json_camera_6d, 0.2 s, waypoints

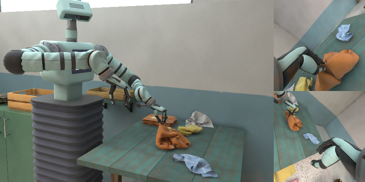R -74 48 1063, -2 99 16, 99 0 11, 31, tips 13 17 104, 18 61 105, 4 61 105. L 145 178 1435, 19 98 6, -89 15 42, 0, tips 12 -28 104, 18 -39 105, 3 -39 106. Base. Camera 1324, 3 -99 -16
{"right": {"position": [-0.074, 0.048, 1.063], "rotation": [-0.108, -0.165, 0.980, 0.994, 0.005, 0.111], "gripper": 0.031, "thumb": [0.013, 0.017, 0.104], "index": [0.018, 0.061, 0.105], "middle": [0.004, 0.061, 0.105]}, "left": {"position": [0.145, 0.178, 1.435], "rotation": [-0.405, 0.135, -0.904, -0.894, 0.150, 0.423], "gripper": 0.000, "thumb": [0.012, -0.028, 0.104], "index": [0.018, -0.039, 0.105], "middle": [0.003, -0.039, 0.106]}, "base": [0.000, 0.000, 0.000]}

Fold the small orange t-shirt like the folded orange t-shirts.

{"right": {"position": [-0.074, 0.048, 1.063], "rotation": [-0.109, -0.165, 0.980, 0.994, 0.005, 0.111], "gripper": 0.032, "thumb": [0.013, 0.018, 0.104], "index": [0.018, 0.061, 0.105], "middle": [0.004, 0.062, 0.106]}, "left": {"position": [0.144, 0.179, 1.436], "rotation": [-0.401, 0.136, -0.906, -0.895, 0.151, 0.419], "gripper": 0.000, "thumb": [0.018, -0.066, 0.082], "index": [0.014, -0.014, 0.088], "middle": [0.005, -0.025, 0.097]}, "base": [0.000, 0.000, 0.000]}
